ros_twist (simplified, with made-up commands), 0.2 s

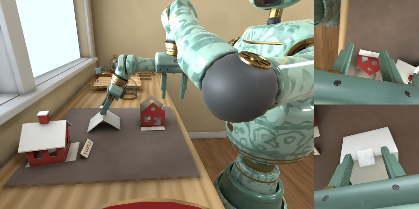R 679 -15 85, 49 14 -86, 26 -97 0, 52. L 408 133 211, 1 -8 -100, 99 13 0, 47. Base. Camera 445 644 382, 2 -93 -38, -100 -3 3

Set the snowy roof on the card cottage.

right_twist: {linear: {x: 0.002, y: -0.001, z: -0.002}, angular: {x: 0.00, y: 0.00, z: 0.00}}
right_gripper: {position: 0.052}
left_twist: {linear: {x: 0.000, y: 0.000, z: 0.000}, angular: {x: 0.00, y: 0.00, z: 0.00}}
left_gripper: {position: 0.047}
cmd_vel: {linear: {x: 0.000, y: 0.000}, angular: {z: 0.00}}
